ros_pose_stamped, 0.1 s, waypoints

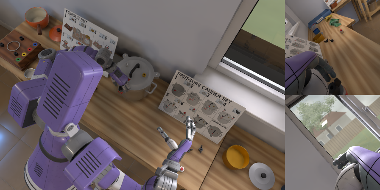R 358 -301 512, 51 86 -7, 84 -47 27, 96, tips 15 -12 123, 21 106 124, 4 106 125, -13 107 122. L 432 95 190, 2 -2 -100, -19 98 -2, 50, tips 15 -15 124, 24 -79 125, 6 -79 125, -10 -40 66. Base. Camera 43 -383 1335, 35 28 -90, 70 -72 5
right_pose: {position: {x: 0.3581, y: -0.3007, z: 0.5124}, orientation: {x: -0.580, y: -0.447, z: -0.632, w: 0.253}}
right_gripper: {position: 0.0960}
right_thumb: {thumb_x: 0.0150, thumb_y: -0.0120, thumb_z: 0.1231}
right_index: {index_x: 0.0211, index_y: 0.1056, index_z: 0.1242}
right_middle: {middle_x: 0.0040, middle_y: 0.1063, middle_z: 0.1253}
right_ring: {ring_x: -0.0125, ring_y: 0.1067, ring_z: 0.1216}
left_pose: {position: {x: 0.4317, y: 0.0946, z: 0.1897}, orientation: {x: -0.093, y: 0.996, z: -0.011, w: 0.011}}
left_gripper: {position: 0.0497}
left_thumb: {thumb_x: 0.0147, thumb_y: -0.0147, thumb_z: 0.1241}
left_index: {index_x: 0.0240, index_y: -0.0795, index_z: 0.1251}
left_middle: {middle_x: 0.0064, middle_y: -0.0793, middle_z: 0.1251}
left_ring: {ring_x: -0.0099, ring_y: -0.0403, ring_z: 0.0658}
base: {forward: 0.0000, left: 0.0000, turn_left: 0.000}

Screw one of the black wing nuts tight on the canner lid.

right_pose: {position: {x: 0.3579, y: -0.3004, z: 0.5128}, orientation: {x: -0.581, y: -0.445, z: -0.632, w: 0.253}}
left_pose: {position: {x: 0.4493, y: 0.0845, z: 0.1997}, orientation: {x: -0.095, y: 0.995, z: -0.009, w: 0.011}}
left_gripper: {position: 0.0491}
left_thumb: {thumb_x: 0.0148, thumb_y: -0.0148, thumb_z: 0.1241}
left_index: {index_x: 0.0240, index_y: -0.0796, index_z: 0.1251}
left_middle: {middle_x: 0.0063, middle_y: -0.0797, middle_z: 0.1250}
left_ring: {ring_x: -0.0099, ring_y: -0.0409, ring_z: 0.0650}
base: {forward: -0.0005, left: -0.0003, turn_left: 0.000}
